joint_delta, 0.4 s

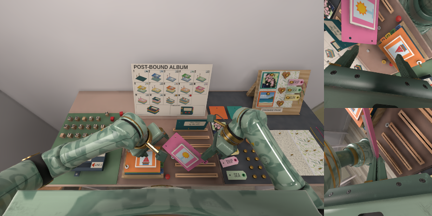R joints 1 28 -14 121 116 -137 34, 257 -167 942, -27 49 -83, 76 -42 -50, 1. L joints 30 24 -63 129 72 -118 -28, 291 24 969, 17 -29 -94, -55 77 -33, 94. Torso joints 445. Base. Head 0 54. Camera 107 0 1472, 58 0 -81, 0 -100 0

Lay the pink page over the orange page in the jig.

R568497431386611543567499 L500500500500501500500500 B500500500 E501500
